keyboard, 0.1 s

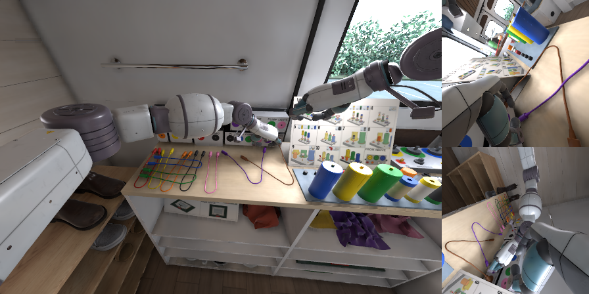R 278 201 446, 6 77 64, -100 1 8, 14, tips 24 34 133, 26 82 135, 9 54 93. L 213 409 588, 17 88 45, -98 10 18, 14, tips 24 -34 133, 26 -82 135, 9 -54 93. Base. Head 0 35. Camera 454, 0 58 81, 100 0 0

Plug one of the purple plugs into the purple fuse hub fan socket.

L> f2 i1 e1 j1
